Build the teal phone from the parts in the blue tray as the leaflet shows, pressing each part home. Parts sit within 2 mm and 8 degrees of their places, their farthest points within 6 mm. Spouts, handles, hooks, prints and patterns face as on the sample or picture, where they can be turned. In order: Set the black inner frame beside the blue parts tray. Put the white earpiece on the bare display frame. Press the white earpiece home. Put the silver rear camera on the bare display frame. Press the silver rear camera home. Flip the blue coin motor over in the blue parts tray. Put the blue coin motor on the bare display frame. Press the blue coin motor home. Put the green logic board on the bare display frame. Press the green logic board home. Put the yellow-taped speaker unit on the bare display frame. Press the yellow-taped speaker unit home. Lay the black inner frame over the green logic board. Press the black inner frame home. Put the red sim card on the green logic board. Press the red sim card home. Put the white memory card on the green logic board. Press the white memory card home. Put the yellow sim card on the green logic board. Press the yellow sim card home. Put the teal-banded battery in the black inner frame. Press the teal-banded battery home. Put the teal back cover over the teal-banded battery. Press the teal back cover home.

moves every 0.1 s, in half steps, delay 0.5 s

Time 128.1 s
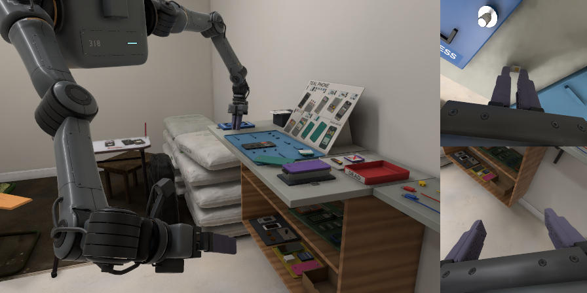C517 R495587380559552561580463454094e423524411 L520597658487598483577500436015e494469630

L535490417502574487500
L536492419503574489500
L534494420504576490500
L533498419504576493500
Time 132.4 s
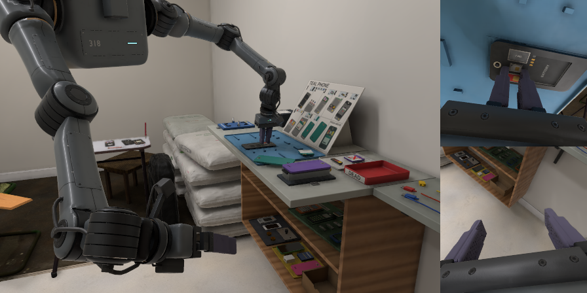C517 R495587380559552561580463454094e423524411 L549596593493598521404499473018e510482615

L502502493487500495482
L503506486476498492500
L503506489473498492500
L503506486473500492500
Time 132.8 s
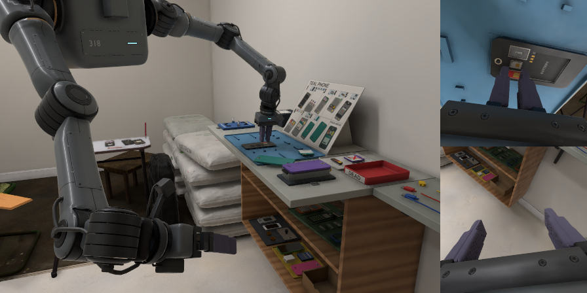C517 R495587380559552561580463454094e423524411 L549595593494598521404499473018e510482616

hold
L499504499496500498500
L499508499
L499510499
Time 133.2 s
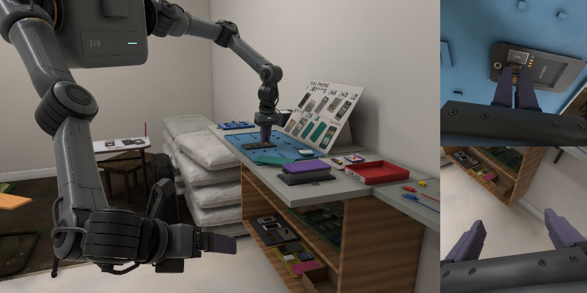C517 R495587380559552561580463454094e423524411 L549596591498600507404500472000e507478620

L497512500
L496516498
L494520500
L493524498
